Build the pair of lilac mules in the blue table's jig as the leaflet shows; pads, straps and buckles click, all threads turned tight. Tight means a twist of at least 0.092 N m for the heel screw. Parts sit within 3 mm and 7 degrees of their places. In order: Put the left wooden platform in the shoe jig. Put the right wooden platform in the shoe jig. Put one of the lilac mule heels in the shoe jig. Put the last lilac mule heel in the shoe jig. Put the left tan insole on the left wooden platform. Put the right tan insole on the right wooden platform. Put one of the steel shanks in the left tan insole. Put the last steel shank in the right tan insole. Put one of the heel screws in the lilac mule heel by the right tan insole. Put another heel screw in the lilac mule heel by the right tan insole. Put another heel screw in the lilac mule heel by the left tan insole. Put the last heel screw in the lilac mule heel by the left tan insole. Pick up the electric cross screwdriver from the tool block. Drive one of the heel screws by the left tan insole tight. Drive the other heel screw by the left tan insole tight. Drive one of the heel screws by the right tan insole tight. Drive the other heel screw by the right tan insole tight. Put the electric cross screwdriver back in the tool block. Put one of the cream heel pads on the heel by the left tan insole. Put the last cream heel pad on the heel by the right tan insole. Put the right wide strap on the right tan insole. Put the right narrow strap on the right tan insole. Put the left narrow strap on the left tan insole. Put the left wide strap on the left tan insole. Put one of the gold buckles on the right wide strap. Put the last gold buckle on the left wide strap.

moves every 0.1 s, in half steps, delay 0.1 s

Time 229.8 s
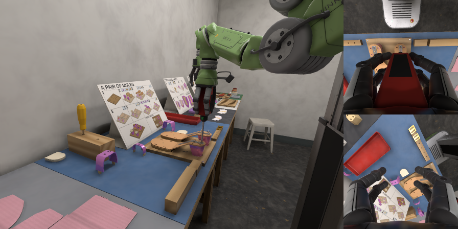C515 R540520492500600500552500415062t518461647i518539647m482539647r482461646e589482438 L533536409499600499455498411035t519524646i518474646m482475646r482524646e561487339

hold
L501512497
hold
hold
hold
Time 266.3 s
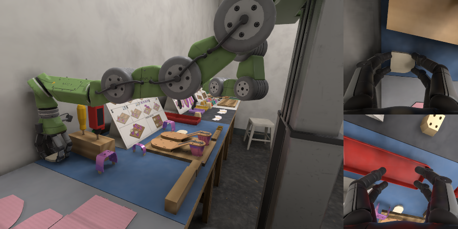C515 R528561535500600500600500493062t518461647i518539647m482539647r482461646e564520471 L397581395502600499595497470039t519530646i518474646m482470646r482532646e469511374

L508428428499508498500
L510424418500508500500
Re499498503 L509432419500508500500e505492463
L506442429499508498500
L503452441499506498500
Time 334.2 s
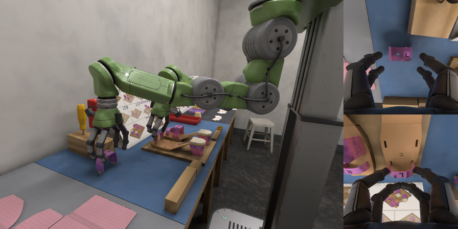C515 R486569430478597510460500409049t518469646i518534646m482505640r482495640e565533457 L453568381500600500539500592080t518548646i518452647m482453646r482548647e530516388

L504510500
L503510501
R503500501 L503510501
L503510501
R503502501 L503510501
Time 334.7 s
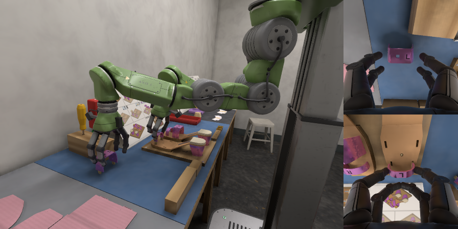C515 R487569430478597510460500409049t518469646i518534646m482505640r482495640e565533457 L453571381500600500539500592080t518548646i518452647m482453646r482548647e530518388

L503510501
R503502501 L503510501
R503506501 L503510501
R503508501 L503510501
R503512501 L503508501
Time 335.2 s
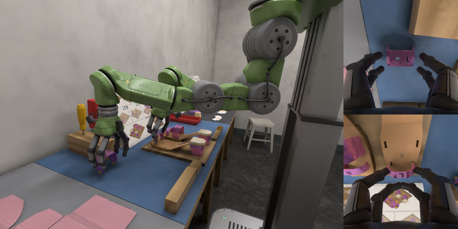C515 R486569430478597510460500409050t518469646i518534646m482505640r482495640e565533457 L454574381500600500539500592080t518548646i518452647m482453646r482548647e530519388

R503518501 L501504502
R504522503
R504526503502500499500i501449477
R504530503
R506534504
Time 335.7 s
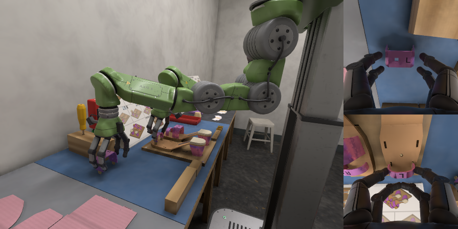C515 R486570430478597510460500409050t517469646i518535646m482505640r482495640e565533457 L454575381500600500539500592080t518548646i518452647m482453646r482548647e530520389

R506540504
R507544506
R498500501500500500500
R498500501502500499500
R498504501
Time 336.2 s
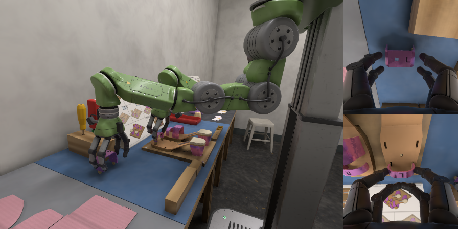C515 R486569430479597509460500409049t517469645i518534646m482505640r482495640e565533457 L454575381500600500539500592080t518548646i518452647m482453646r482548647e530520388

hold
hold
hold
R504490503 L503498501
R504486503
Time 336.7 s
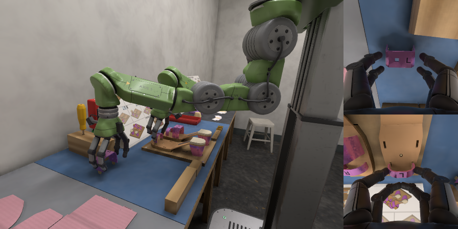C515 R486570430478597510460500409049t518469645i518535646m482505640r482495640e565534457 L454575381500600500539500592080t518548646i518452647m482453646r482548647e530520388

R504486503
hold
hold
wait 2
R503500501
R502502499497502499500
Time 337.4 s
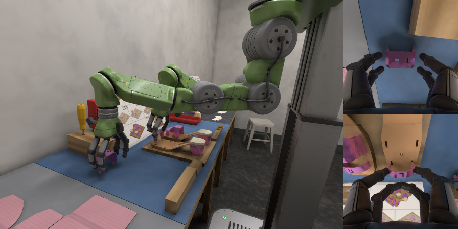C515 R486568430478597510460500409049t518469645i518535646m482505640r482495640e565533457 L453575381500600500539500592080t518548646i518452647m482453646r482548647e530520388

R502502499
R503504501
R503508501
R503510501
R503510501
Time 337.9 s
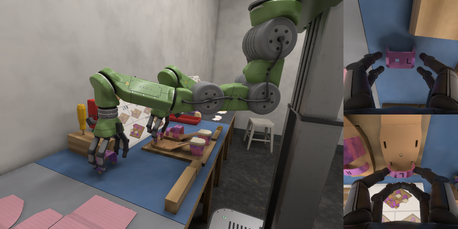C515 R486569430479597509459500409049t518469645i518535646m482505640r482495640e565533457 L453575381500600500539500592080t518548646i518452647m482453646r482548647e530520388

R503510501
R503510501
R503510501
R504510503
R505514502
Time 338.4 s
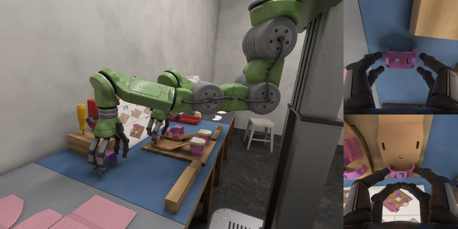C515 R486572430479597509459499409050t518469645i518535646m482505640r482495640e565534457 L453575381500600500539500592080t518548646i518452647m482453646r482548647e530520388

R506518504
R506522504
R508526503
R508526503
hold
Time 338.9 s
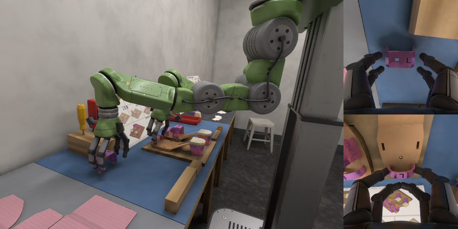C515 R486573430478597509459499409050t517469645i518535646m482505640r482495640e566535458 L454575381500600500539500592080t518548646i518452647m482453646r482548647e530520388

hold
R505514502t501522494i500466490m500484491r500516491 Lt500496500i500504500m500505500r500496500
R503504501t500504500i500494500m500497499r500503499 L503500501t500490500i500510500m500511500r500490500
R503500501t500499500i500501500m500501500r500499500 L503500501t500489500i500512500m500513500r500488500
Rt500499500i500501500m500501500r500499500 Lt500489500i500512500m500512500r500488500
R504498503t500499500i500501500m500501500r500499500 Lt500489500i500512500m500512500r500488500
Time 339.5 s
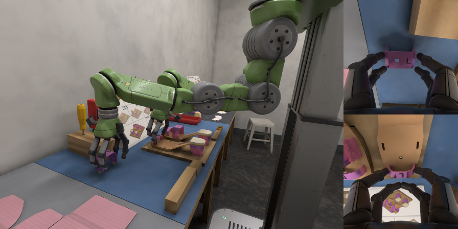C515 R486572430479597509459499409053t517467646i518536646m482507641r482494641e565534458 L454575381500600500539500592064t518540646i518460647m482461646r482540647e530520389

R504496503t500498500i500502500m500502500r500498500 Lt500501500i500499500m500512500r500488500
R503486501t500492500i500507500m500513502r500487502 Lm500512500r500488500
R503478501t501488500i500513500m500526504r500473504 Lm500511500r500488500
R503466501t501491500i500509500m500528504r500471504 Lt500485497i500519496m500514495r500485495
R504460505500496500500t501497501i500503500m500521503r500478503 L502496499t500471492i500539488m500529485r500471485
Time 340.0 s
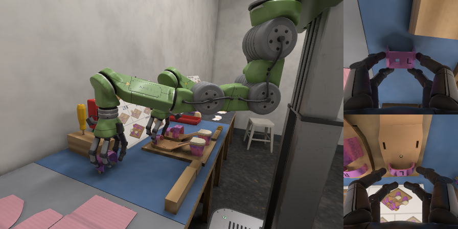C515 R486570430479597509459499409069t518459646i518544647m482519643r482482643e565534457 L454575381500600500539500592063t518539647i518460647m482478647r482523647e530520389

R509458520501484497500t500502501i500497500m500512502 L497484488t500461486i500551478m500537476r500462475
R518464538505468491500i500496500m500506501r500494501 L492470477t500463487m500527483r500473483
R524470553507450486500t500502500i500495500 L487460468t500462487i500552477m500523487r500477487
R529476562508436483500i500496500 L486456465500502500500i500553477
R529480568508430483500 L489460467
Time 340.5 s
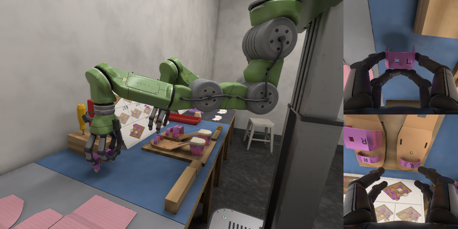C515 R489561436482598507479503402071t518458647i518545647m482541647r482459647e566530461 L452570377500600500539500592057t518535646i518462646m482495639r482505639e528517387

R529480568506428484500 L493468475
R529482568506428484500 L495480485i500552478r500476485
R529482568503426483500 L498488492
R531484567501426484500 L501494497
R530484565500428485500
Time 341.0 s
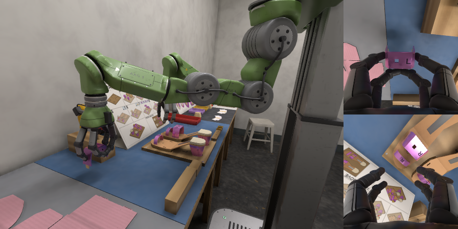C515 R496556453492600503542506410068t518458647i518542647m482541647r482459647e570524470 L449564371500600500540500592056t518534646i518462646m482495640r482505640e524513384

R528486560500438487500
R523488549500450491500
R514494529499470494500
hold
R503498501500498500500
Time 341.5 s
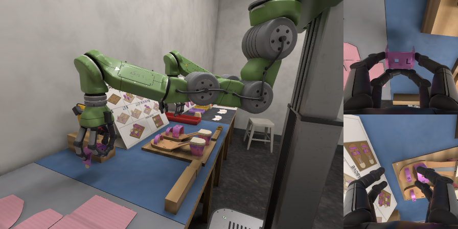C515 R502553466500600500580500440068t518458647i518542647m482541647r482459647e575516477 L449563371500600500540500592056t518534646i518462646m482495640r482505640e524513384

hold
hold
B499500500
B492501500
R503500501 B480502500
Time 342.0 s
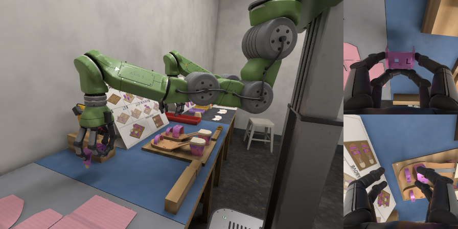C515 R502553466501600500581500441068t518458647i518542647m482541647r482459647e575515477 L449564371500600500540500592056t518534646i518462646m482495640r482505640e525513384

B465503500
B452504500
B442506500
B438506500
L503498501 B438506500
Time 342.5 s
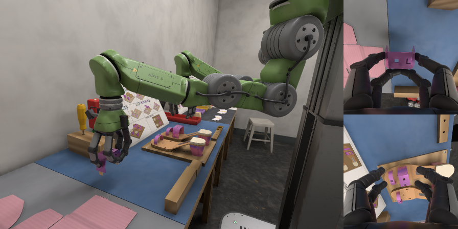C515 R519553457501600500581500441068t518458647i518542647m482541647r482459647e592515467 L466563362500600500540500592056t518534646i518462646m482495640r482505640e542513375

B443506500
B451505500
B463504500
B477502501
hold
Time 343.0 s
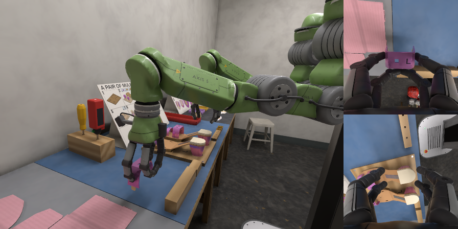C515 R543553443500600500581500441068t518458647i518542647m482541647r482459647e615516454 L490563348500600500540500592056t518534646i518462646m482495640r482505640e565513361

hold
hold
hold
hold
hold
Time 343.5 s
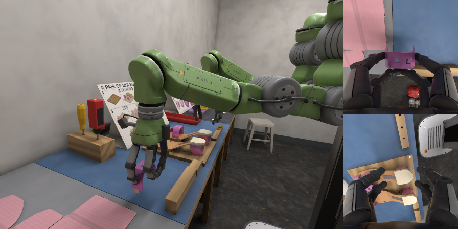C515 R544554443501600500581499441068t518458647i518542647m482541647r482459647e616516453 L491564347501600500540500592056t518534646i518462646m482495640r482505640e567513360

hold
hold
hold
hold
R512504516496498502500t500501500i500499500m500499500r500501500 L507498523
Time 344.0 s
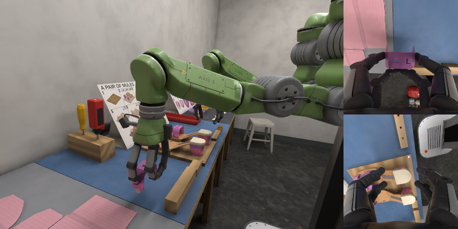C515 R545553442501600500581500441068t518458647i518542647m482541647r482459647e617516453 L492563347500600500540500592056t518534646i518462646m482495640r482505640e567513360

R526510532495496503500t500507500i500493500m500493500r500507500 L514498549
R540518557491492504500t500512500i500488500m500489500r500512500 L520498581
R547524573487490506500t500503500i500495500m500495500r500505500 L522496604
R557532588486488509500t500514497i500479496m500479495r500521495 L522498624
R560534596485486509500t500503500i500497500m500496500r500503500e564544532 L524500632e508494527
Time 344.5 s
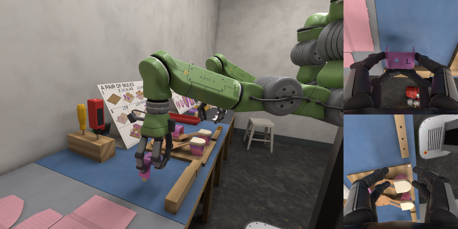C515 R551557452498600494584499445051t518467647i518534647m482533647r482467647e625520458 L494563362500600499540501592056t518534646i518462646m482495640r482505640e571513366

R563538597485486509500t500509499i500488498m500488498r500512498 L527500633
R561538593485486509500t500497502i500505502m500506502r500494502 L526500631
R555536585486488509500t500498501i500504501 L525500630
R547536573488490508500 L524502623
R535532552493492503500 L520504610
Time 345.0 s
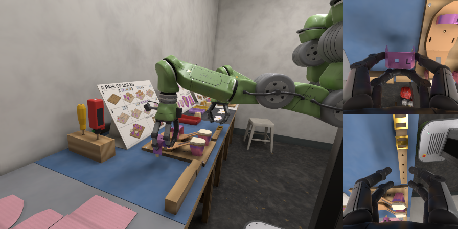C515 R566566475490597479590500456039t518472647i518527646m482526646r482473646e641530464 L500564395500600499540501592056t518534646i518462646m482495640r482505640e575511378

R522524534496496502500 L517506594
R511514515 L515506575
L513508556503502501500
R502500499 L509508538
L506508522
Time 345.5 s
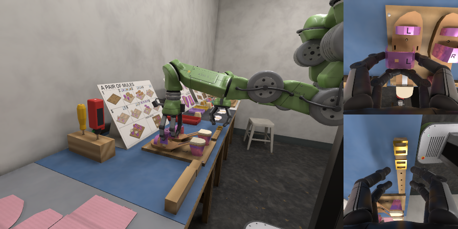C515 R571572484489596474591500459042t518471647i518529647m482529647r482471647e644532465 L504566418500600499540501591056t518534646i518462646m482495640r482505640e575510387

L504504509
hold
hold
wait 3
R502498499
hold
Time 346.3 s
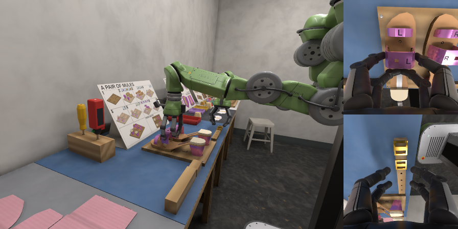C515 R571572484489596475591500459042t518471647i518529647m482529647r482471647e644532465 L505567422500600500541500591056t518534646i518462646m482495640r482505640e575510388

hold
hold
hold
hold
R501500497 L501500497
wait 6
R502502499
R502506499 L502500499
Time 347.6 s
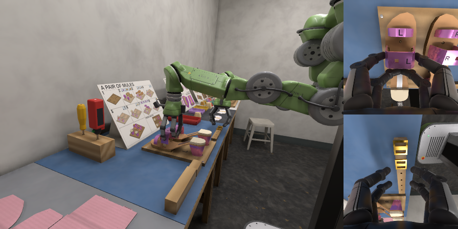C515 R570572483489596475591500459042t518471647i518529647m482529647r482471647e644532465 L505567421500600500541500591056t518534646i518462646m482495640r482505640e575510388

R502508499 L500500500499500498500
R502510499
R502512499
R502512499 L502502499499498498500
R502510499501498502500 L502502499
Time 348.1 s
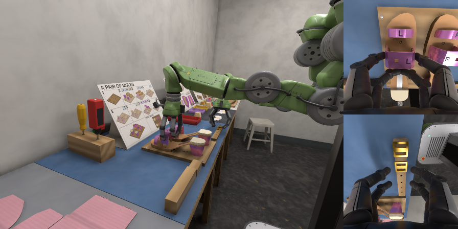C515 R570575483489596475591500459042t518471647i518529647m482529647r482471647e644533465 L504567421501600500541500591056t518534646i518462646m482495640r482505640e574510389

R502510499 L502504499
R502510499500500500500 L502504499
R502508499 L502506499
L502508499
L502510499
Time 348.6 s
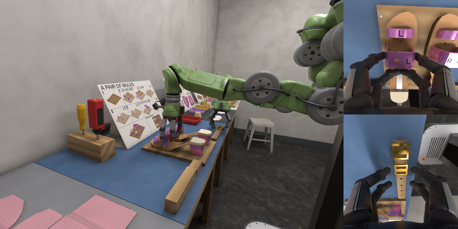C515 R571577483489596475591500460042t518471647i518529647m482529647r482471647e644535465 L504569421502600499540500592056t518534646i518462646m482495640r482505640e573510389

L502510499
L504510498
L504510498
L504512498
L504516498
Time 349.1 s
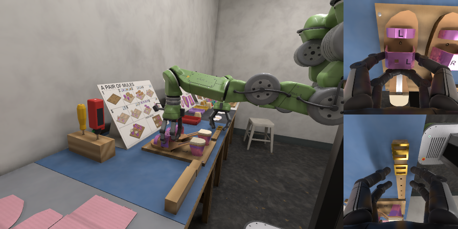C515 R571577483489596475591500460042t518471647i518529647m482529647r482471647e644535465 L505571421501600499540500592056t518534646i518462646m482495640r482505640e574511389

L504520498
L505526497
L505528497
hold
hold
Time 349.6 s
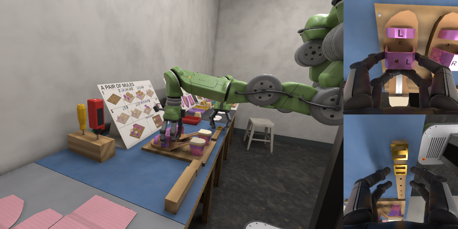C515 R571577483489596475591500460042t518471647i518529647m482529647r482471647e644535465 L505572422499600500540500592057t518534646i518462646m482495640r482505640e574512388

hold
hold
R497500499
R496500500
hold
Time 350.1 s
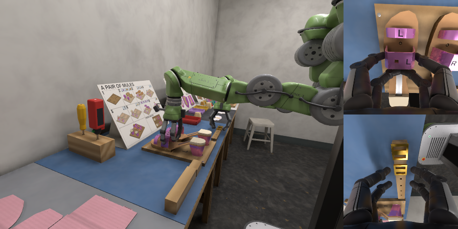C515 R571577483489596475591500460042t518471647i518529647m482529647r482471647e644535465 L505572422499600500540500592057t518534646i518462646m482495640r482505640e574513388

hold
hold
hold
hold
hold
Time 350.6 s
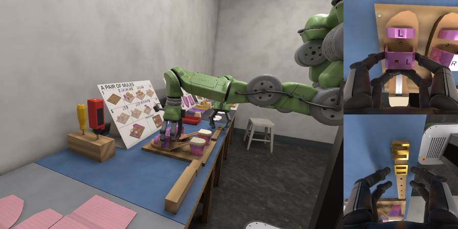C515 R571577483489596475591500460042t518471647i518529647m482529647r482471647e644535465 L505572422499600500540500592057t518534646i518462646m482495640r482505640e574513388

hold
R497502499
hold
hold
hold
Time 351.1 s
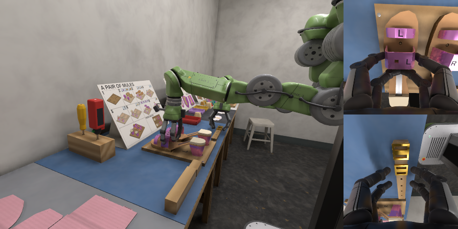C515 R570577483489596475591500460042t518471647i518529647m482529647r482471647e644535465 L505572422499600500540500592057t518534646i518462646m482495640r482505640e574513388

hold
hold
hold
hold
hold
